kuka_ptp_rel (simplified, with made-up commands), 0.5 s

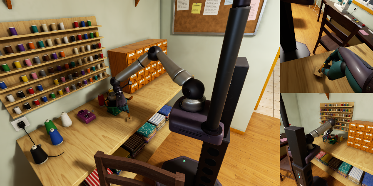R joints 27 66 45 77 -15 80 -106, 487 44 90, -21 -15 -97, -58 82 0, 1, tips 15 35 124, 16 59 125, 7 44 63, -10 42 56, -22 42 51. Torso joints 717. Base. Camera -27 720 708, 44 -75 -49, -88 -48 -7

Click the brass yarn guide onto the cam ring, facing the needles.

PTP_REL {A1 4.36, A2 -6.22, A3 1.18, A4 0.03, A5 8.97, A6 -3.09, A7 11.63}
GRIP(0.0)
SET_middle({middle_x 0.1, middle_y 1.1, middle_z -0.3})
SET_ring({ring_x -0.9, ring_y 0.7, ring_z -0.5})
